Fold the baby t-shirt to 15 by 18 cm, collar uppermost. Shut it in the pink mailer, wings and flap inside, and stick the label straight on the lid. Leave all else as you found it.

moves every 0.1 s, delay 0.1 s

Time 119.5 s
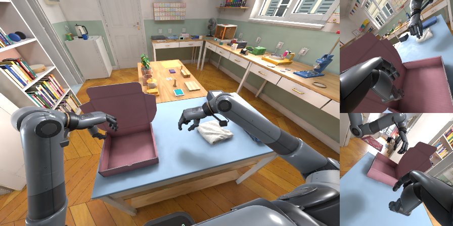C543 R526616344479598502403479509017t517523623i526569625m506544575r487540567e617590278 L441602327509599513439516422034t517478624i526428624m506428625r485428621e423622242 E486543

R510505510500496493500 L523500495501501499500t500498500i500501500m500501500
R510505511500496492500 L525499495501502499500t500495499i500503499m500503499
R511505511501495492500 L527500495501502499500t499506501i500499501m500500501
R512505512501495492500 L529500495501502499500
R512506512501495492500 L530500496501502499500t500505501
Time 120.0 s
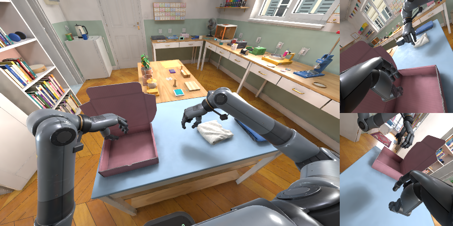C543 R532618349492600502400492501018t517523623i526569625m506544575r487540567e615587284 L454602324511598514438518424025t517472623i526431624m506431624r485429621e426624240 E486543

R512506512501495492500 L531500497501502498500
R512506512501495492500 L532500497501502498500e512503501
R511506513500495491500 L534499498502503499500
R511506513500494491500 L535499499502503499500
R511506512501494492500 L535500500501502498500
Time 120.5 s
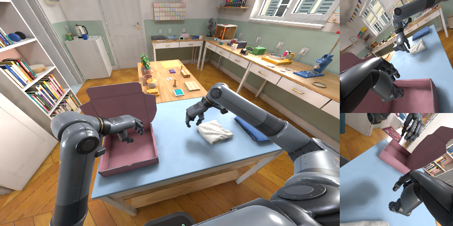C543 R539622356508600503401508491018t517523623i526569625m506544575r487540567e612584291 L472602322514598516435521427031t517477624i526430625m506429625r485429621e431625241 E486543

R510506511501495492500 L536500501501502498500e504499507
R510505510501496493500 L538499502502503499500e499497510
R509505510501496493500 L538500503502503498500e499496513
R509505509501496494500 L538502505501503498500e506497513
R508504508500496494500 L537502506501503498500e503495515
